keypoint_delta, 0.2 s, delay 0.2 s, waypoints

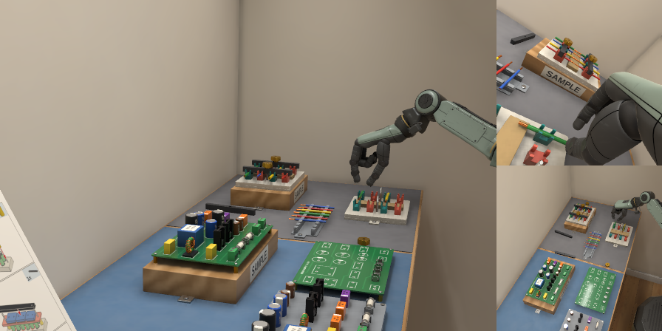R 322 401 1747, -17 98 3, -89 -17 42, 5, tips 20 38 149, 21 74 150, 8 51 85, -14 48 78. Base. Camera 1320, 0 21 98, 100 -2 0

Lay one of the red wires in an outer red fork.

R500496500496499502504501498t500501500i500499500m500501504r500500502 B500500500
